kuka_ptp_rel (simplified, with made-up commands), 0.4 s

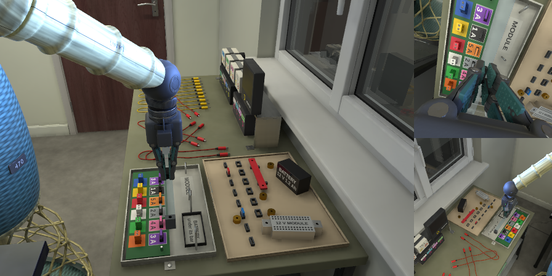R joints 142 15 47 116 -47 -55 -41, 589 33 132, 0 0 -100, 95 31 0, 7. Torso joints 488. Base. Camera 804 -604 620, -15 84 -51, 98 18 0

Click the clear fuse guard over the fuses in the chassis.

PTP_REL {A1 -0.65, A2 -1.31, A3 -2.56, A4 4.01, A5 -2.75, A6 5.57, A7 2.93}
GRIP(0.0)
